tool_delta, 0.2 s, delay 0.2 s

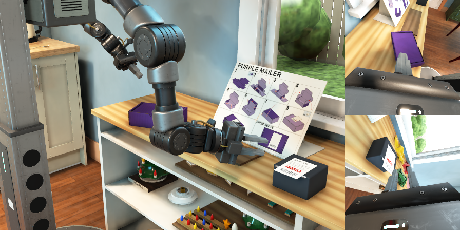R 245 475 1046, 95 22 20, 22 -97 5, 26. L -152 444 1754, 63 57 -53, -67 5 -75, 0. Base. Camera 634, 0 34 94, 100 1 0

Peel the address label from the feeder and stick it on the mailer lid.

R475502509494495501500 L503496499496501496501 B500500500
